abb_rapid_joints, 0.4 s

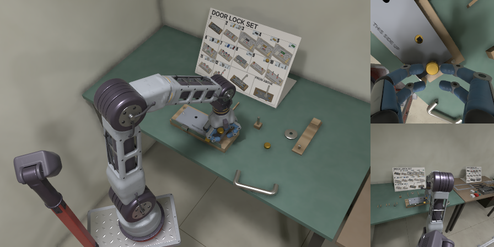R joints 62 4 120 0 56 21, 509 -360 60, 1 0 -100, 11 -99 1, 28, tips 19 -22 131, 18 22 131, -18 21 131, -18 -21 131. Torso joints 186. Base. Camera -295 -185 1143, 64 -3 -77, -17 -98 -10
MoveAbsJ [62.4,4.1,119.6,0.3,55.9,20.9], vmax, fine, tool0;
g_MoveTo 28.1;
Set_thumb [18.9,-22.1,130.8];
Set_index [18.4,22.0,130.7];
Set_middle [-18.4,20.8,130.7];
Set_ring [-18.4,-21.1,130.5];
Set_torso [185.6];
Set_base [0.0,0.0,0.0];

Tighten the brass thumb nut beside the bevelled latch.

MoveAbsJ [62.1,6.4,116.7,0.5,56.5,-36.0], vmax, fine, tool0;
g_MoveTo 28.0;
Set_thumb [18.9,-22.6,130.7];
Set_index [18.4,22.3,130.8];
Set_middle [-18.4,21.0,130.9];
Set_ring [-18.4,-21.2,130.4];
Set_base [-0.1,0.0,0.0];
